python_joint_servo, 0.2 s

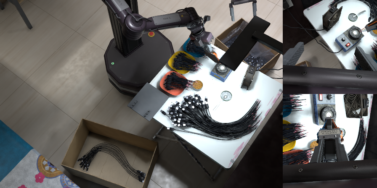R joints 76 10 -102 82 -52 -28 -132, 526 80 260, 38 21 -90, 87 24 42, 21. L joints -7 44 12 97 -58 -16 -139, 522 357 281, 60 -34 -72, -49 -87 0, 110. Torso joints 745. Base. Camera 1133 -769 1794, -38 24 -89, 65 75 -7
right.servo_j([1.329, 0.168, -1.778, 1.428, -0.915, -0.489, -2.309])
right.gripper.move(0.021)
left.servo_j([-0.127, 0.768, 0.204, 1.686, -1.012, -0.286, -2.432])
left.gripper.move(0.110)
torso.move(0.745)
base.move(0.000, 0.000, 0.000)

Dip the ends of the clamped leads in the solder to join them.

right.servo_j([1.329, 0.169, -1.779, 1.429, -0.914, -0.490, -2.308])
right.gripper.move(0.000)
